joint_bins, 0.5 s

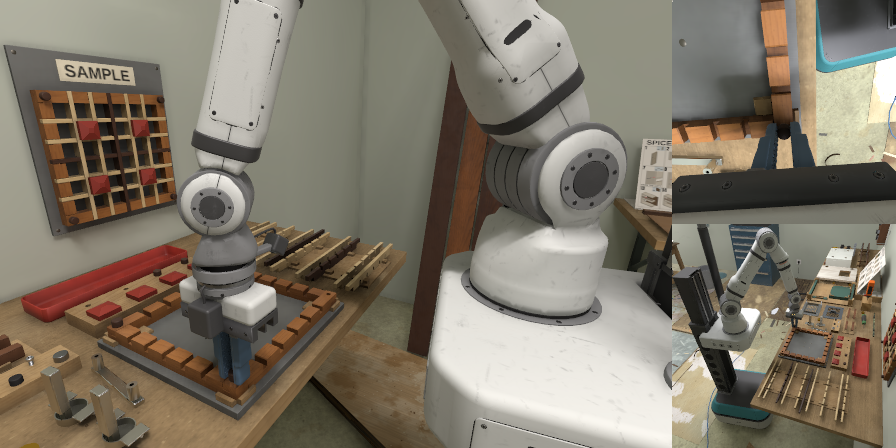R joints -28 32 131 0 16 126, 403 178 45, 1 0 -100, -99 14 -1, 14. Torso joints 530. Base. Camera 163 481 361, 31 -90 -31, -94 -33 1

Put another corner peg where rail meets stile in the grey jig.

128 132 128 128 124 128 0 128 128 128 128
